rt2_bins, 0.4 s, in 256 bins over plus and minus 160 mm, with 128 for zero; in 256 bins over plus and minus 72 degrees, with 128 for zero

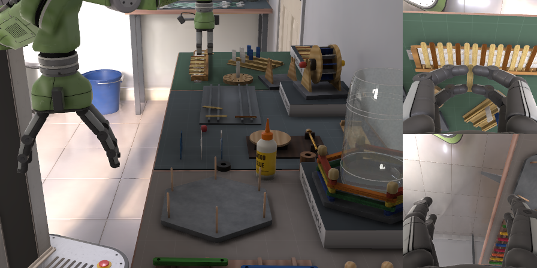R 462 -416 129, 0 0 -100, 89 45 0, 126, tips 18 -74 147, 18 74 147, -18 74 147, -18 -74 147. L 330 577 57, 0 -1 -100, -34 94 -1, 5, tips 19 11 130, 18 -10 131, -18 -11 131, -18 11 131. Base. Camera 951 -1079 503, -33 86 -39, 93 35 -1

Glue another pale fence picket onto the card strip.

0 128 128 128 128 128 128 0 128 128 128 128 128 128 128 128 128 128 128 128 90 189 124 128 128 128 255 128 128 128 128 128 128 128 128 128 128 128 128 128 128 128
